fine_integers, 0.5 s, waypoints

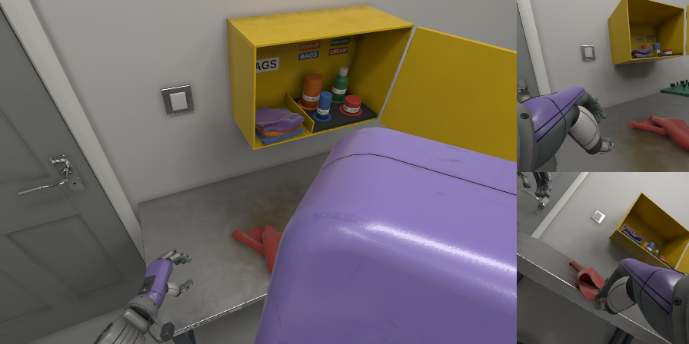R 381 -220 11, 68 1 -73, 73 -4 68, 0, tips 15 39 125, 22 50 125, 5 49 126, -13 47 122. L 474 72 152, 29 -57 -77, -90 13 -43, 40, tips 15 -19 125, 21 -74 125, 4 -74 125, -13 -75 121. Base. Camera 118 38 824, 65 -28 -70, -38 -92 2
38090,-22019,1149,18231,17637,7291,0,1499,3871,12499,2179,4969,12549,523,4920,12554,-1278,4725,12194,47377,7173,15240,17225,-22569,10092,3987,1496,-1933,12453,2093,-7410,12511,370,-7428,12537,-1282,-7498,12120,0,0,0

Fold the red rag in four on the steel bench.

39184,-21853,2933,18234,17636,7294,0,2067,7950,10147,1766,2437,11131,485,3672,11806,-1276,4806,12192,47375,7167,15243,17273,-22571,10056,3963,1505,-1911,12454,2091,-7415,12508,373,-7434,12533,-1280,-7503,12116,9,-26,0
